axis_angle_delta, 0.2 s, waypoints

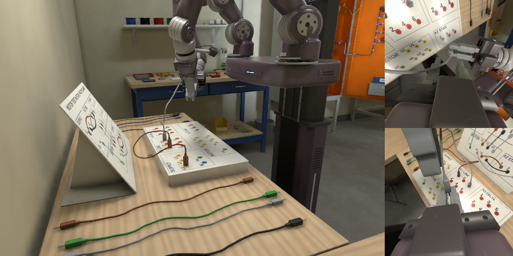R 334 -66 1018, 40 70 -59, 87 -49 1, 12. L 342 -18 1070, -29 -49 -82, -41 -71 57, 40. Base. Camera 635 876 1210, -29 -90 -31, -95 32 -3

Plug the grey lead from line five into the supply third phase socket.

right position: -0.2 0.1 0.0; rotation: 0.93 0.27 -0.24 1.1; gripper: 0.0
left position: 0.0 -0.1 -0.1; rotation: -0.54 -0.58 0.60 0.1
base: 0.0 0.0 0.0
